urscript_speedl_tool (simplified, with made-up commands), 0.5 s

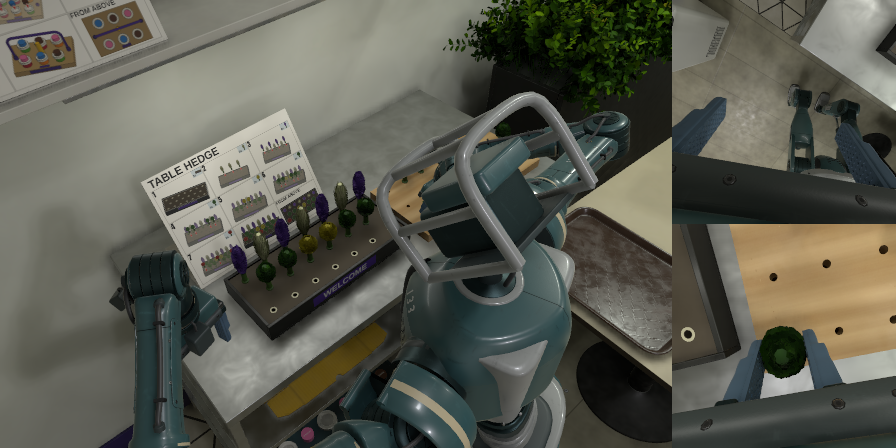R 183 964 1005, -21 94 27, 78 0 62, 38. L -256 713 423, -1 100 0, 53 0 85, 110. Base. Camera 1897, -5 71 70, 100 6 0

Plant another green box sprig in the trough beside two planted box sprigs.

right: speedl(in_tool([0.040, -0.045, -0.099, 0.00, 0.00, 0.00]), a=5)
right: rq_move(190)
left: speedl(in_tool([0.000, 0.000, 0.000, 0.00, 0.00, 0.00]), a=5)
left: rq_move(0)
set_base([0.000, 0.000, 0.000])
